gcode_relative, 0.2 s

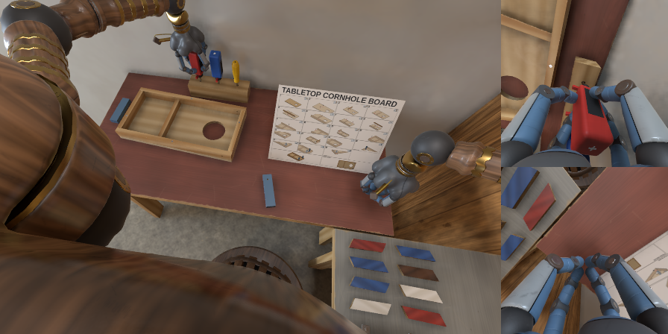R 524 -239 118, 0 0 -100, 96 29 0, 12, tips 0 -15 179, 15 0 178, 0 16 179, -16 0 179. L 765 577 155, 11 -3 -99, 26 96 0, 35, tips 0 26 175, 21 -9 173, -10 -28 175, -31 9 176. Base. Camera 95 27 876, 41 18 -90, 41 -91 0

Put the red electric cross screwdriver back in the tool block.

T2 G91 G1 X0.0 Y0.0 Z0.0 A0.0 B0.0 C0.0 S20.0
T2 M100 (thumb) -1.0 8.6 6.6
T2 M100 (index) 12.0 -1.2 10.0
T2 M100 (middle) -1.6 -13.2 9.0
T2 M100 (ring) -14.4 1.7 10.3
